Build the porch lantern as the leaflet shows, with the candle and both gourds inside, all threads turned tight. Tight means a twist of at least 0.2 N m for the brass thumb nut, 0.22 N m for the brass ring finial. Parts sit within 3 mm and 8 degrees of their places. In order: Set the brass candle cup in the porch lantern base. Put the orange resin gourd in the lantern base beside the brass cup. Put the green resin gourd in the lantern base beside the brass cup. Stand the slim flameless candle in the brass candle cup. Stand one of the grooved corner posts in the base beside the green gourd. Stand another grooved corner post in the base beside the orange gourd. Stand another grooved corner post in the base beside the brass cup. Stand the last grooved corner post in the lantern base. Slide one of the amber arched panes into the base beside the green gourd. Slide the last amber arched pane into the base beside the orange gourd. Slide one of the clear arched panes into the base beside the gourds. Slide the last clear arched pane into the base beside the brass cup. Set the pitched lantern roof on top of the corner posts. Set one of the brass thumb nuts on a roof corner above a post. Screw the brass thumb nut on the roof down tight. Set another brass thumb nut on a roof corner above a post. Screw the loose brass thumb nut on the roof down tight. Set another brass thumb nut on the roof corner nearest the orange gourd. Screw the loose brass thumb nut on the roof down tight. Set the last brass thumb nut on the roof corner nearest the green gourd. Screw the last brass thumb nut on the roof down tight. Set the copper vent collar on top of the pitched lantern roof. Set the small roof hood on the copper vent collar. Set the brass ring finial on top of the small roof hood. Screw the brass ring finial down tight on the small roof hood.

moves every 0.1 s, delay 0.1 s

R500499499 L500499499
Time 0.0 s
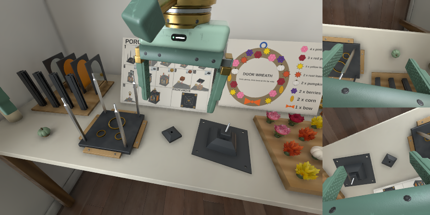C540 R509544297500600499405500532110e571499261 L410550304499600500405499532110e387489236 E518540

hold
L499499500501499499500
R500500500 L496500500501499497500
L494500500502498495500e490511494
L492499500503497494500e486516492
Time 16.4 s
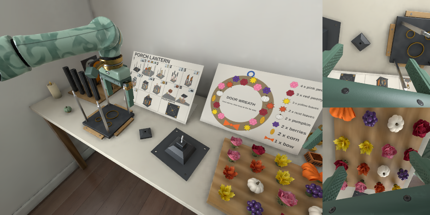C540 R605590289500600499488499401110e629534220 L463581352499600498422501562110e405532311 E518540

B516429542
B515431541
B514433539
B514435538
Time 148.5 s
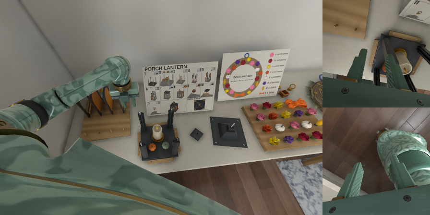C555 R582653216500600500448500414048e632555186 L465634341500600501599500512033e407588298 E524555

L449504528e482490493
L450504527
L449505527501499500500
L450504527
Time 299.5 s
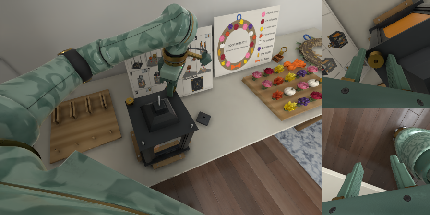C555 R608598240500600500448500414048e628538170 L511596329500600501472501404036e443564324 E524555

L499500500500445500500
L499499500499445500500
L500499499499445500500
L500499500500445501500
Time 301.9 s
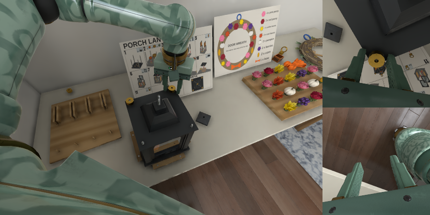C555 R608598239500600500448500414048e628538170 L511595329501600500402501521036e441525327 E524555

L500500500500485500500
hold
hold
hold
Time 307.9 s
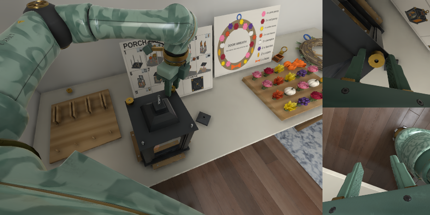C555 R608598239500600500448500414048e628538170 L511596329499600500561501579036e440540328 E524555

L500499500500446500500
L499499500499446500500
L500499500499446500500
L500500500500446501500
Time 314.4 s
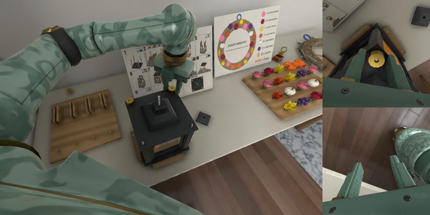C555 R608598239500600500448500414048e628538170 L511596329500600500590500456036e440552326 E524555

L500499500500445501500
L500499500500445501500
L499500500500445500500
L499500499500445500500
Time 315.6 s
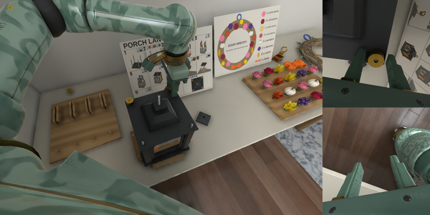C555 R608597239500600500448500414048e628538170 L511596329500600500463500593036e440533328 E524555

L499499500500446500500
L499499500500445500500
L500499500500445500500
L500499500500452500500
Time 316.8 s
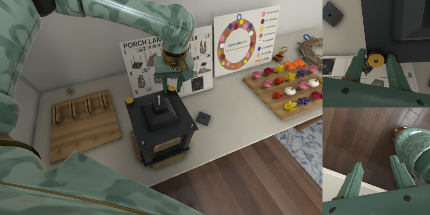C555 R608597239500600500448500414048e628538170 L511596329501600500400501492036e441522326 E524555

L500499500
hold
hold
L500499500500502500500
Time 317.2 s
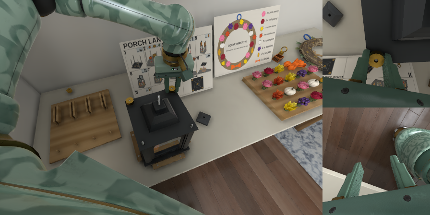C555 R608597239500600500448500414048e628538170 L511596329501600500400501492023e441522326 E524555

L500499500500514500500
L500499500500527500500
L500499500500540500500
L500499500500548500500
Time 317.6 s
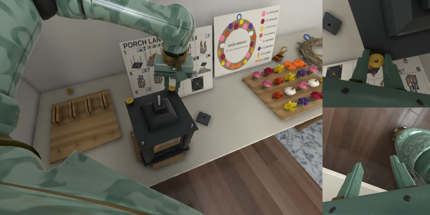C555 R608597239500600500448500414048e628538170 L511596329500600500402501519023e441524327 E524555

L500499500500551499500
L500499500500552499500
L500499500500551499500
L500499500500552499500
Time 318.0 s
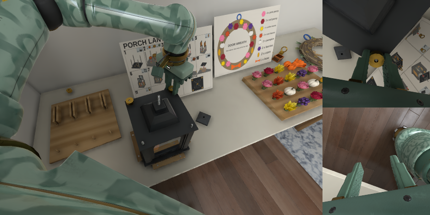C555 R608597239500600500448500414048e628538170 L511596329500600499440500580023e440529327 E524555

L500499500500552499500
L500499500500552498500
L500499500500552498500
L500499500500551499500
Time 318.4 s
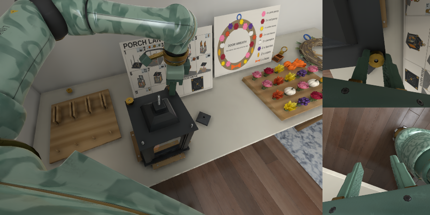C555 R608597239500600500448500414048e628538170 L511596329500600500511500599023e440535328 E524555

L499499500500552499500
L499499500500552499500
L499499500500552499500e500517499
L500499500500551499500
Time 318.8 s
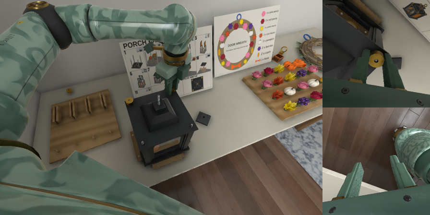C555 R608598239500600500448500414048e628538170 L511596329499600500569500572023e439541328 E524555

L500499500500545499500
L500499500500537499500
L500499500500528499500
L500499501500523499500
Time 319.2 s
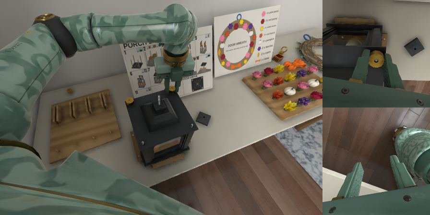C555 R608598239500600500448500414048e628538170 L511596329499600500599501510023e440547327 E524555

L500499501500519499500
L500499501501519499500
L500499500501519499500
L500499500500519499500
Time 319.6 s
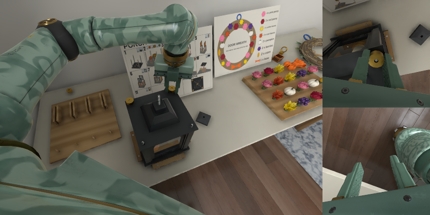C555 R608598239500600500448500414048e628538170 L511596329499600500598501481023e440549327 E524555

L500499500500519499500
L500499500500519499500
L500499500500519499500
L500499500500519499500
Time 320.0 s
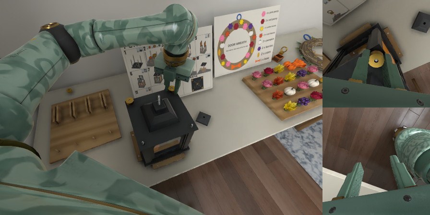C555 R608598239500600500448500414048e628538170 L511596329499600500589501455023e440551327 E524555

L500499500500519499500
L500499500500519499500
L500499500500514499500e500508498
L500499500500510499500
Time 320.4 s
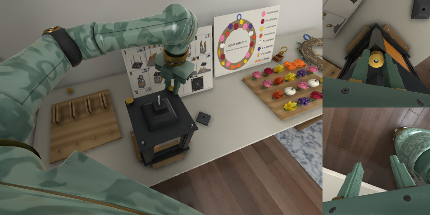C555 R608598239500600500448500414048e628538170 L511596330499600500577501436023e440553326 E524555

L500499500500508499500
L500499500500507499500
L500499500500507500500
L500500500500499500500
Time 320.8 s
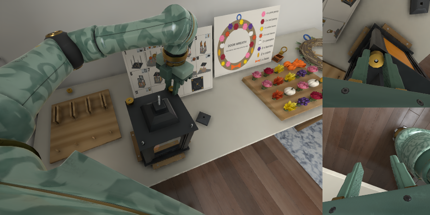C555 R608598240500600500448500414048e628538170 L511596330500600500569500427023e441555326 E524555

hold
hold
hold
hold
L500500500500499500517
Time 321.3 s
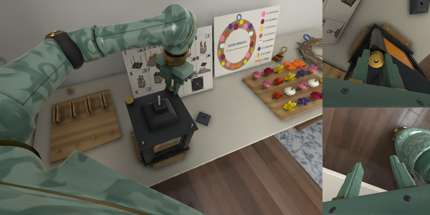C555 R608598240500600500448500414048e628538170 L511596330500600500569501427023e441555326 E524555

hold
hold
hold
L499498499
L499491499
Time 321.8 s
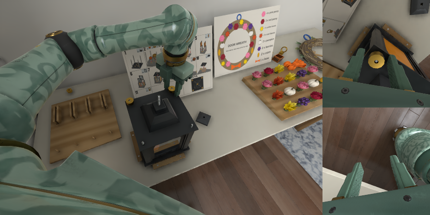C555 R608598240500600500448500414048e628538170 L511596330500600500569500428040e441555326 E524555

L499485500500499500500
L497482501500497500500
L493485502500494500500
L487490503500490500500
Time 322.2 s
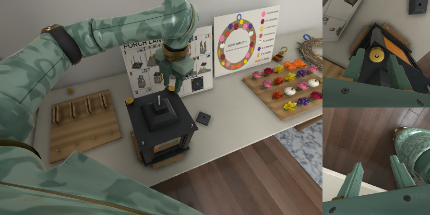C555 R608598240500600500448500414048e628538170 L511591330500600500571501429040e440551327 E524555

L483496505500486500506
L480499506500483500500
L478499507500482500500
L476500507500481501500
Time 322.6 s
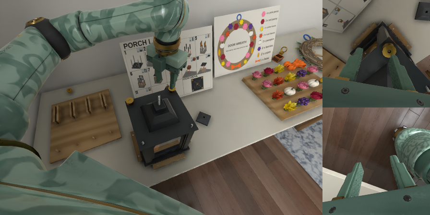C555 R608598240500600500448500414048e628538170 L504589332500600500582500443046e434548326 E524555

L476502507500481501500
L477504507500481500500
L477506507500481500500
L477507507500481500500
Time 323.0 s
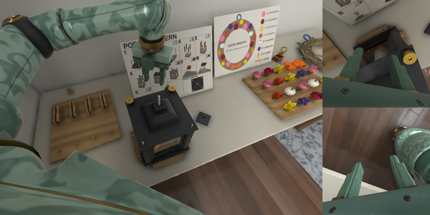C555 R608598240500600500448500414048e628538170 L494590335500600501595500468046e424546325 E524555

L476507507500481500500
L476507507500481500500
L477507507500481501500
L477508507500481501500
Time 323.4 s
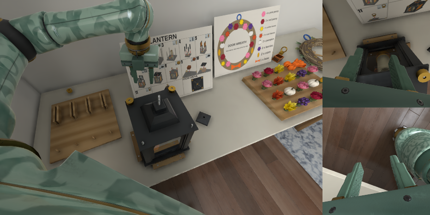C555 R608598240500600500448500414048e628538170 L485593338500600501600500496046e415546321 E524555

L477508507500481500500
L477508506500481500500
L476507507500481500500
L476508507500481500500
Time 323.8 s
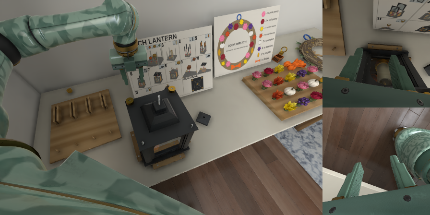C555 R608598240500600500448500414048e628538170 L475596341500600500597500524046e407546317 E524555

L477508507500481500500
L477508507500481501500
L477507507500481501500
L477507507500481500500
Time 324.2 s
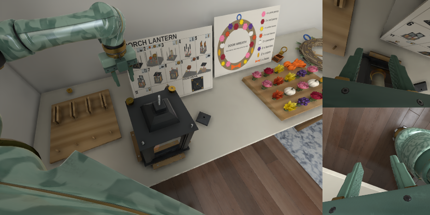C555 R608598240500600500448500414048e628538170 L467599344500600500588500547046e400546313 E524555

L476508507500481500500
L476508507500481500500
L477508507500481500500
L477508507500481500500
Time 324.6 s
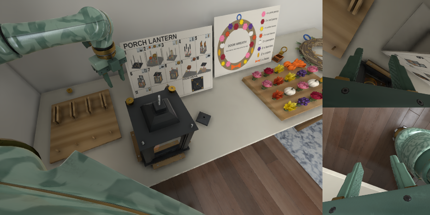C555 R608598240500600500448500414048e628538170 L457603346500600500572500569046e395546309 E524555

L477508506500481500500
L476508507501481501500
L476508507501481501500
L477509507500480500500
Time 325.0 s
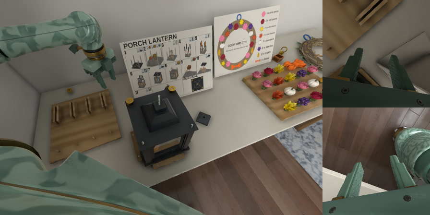C555 R608598240500600500448500414048e628538170 L446607350500600500547500588046e390545305 E524555

L477508507500481500500
L477508507500481500500
L477508506500481500500
L476508506500481500500
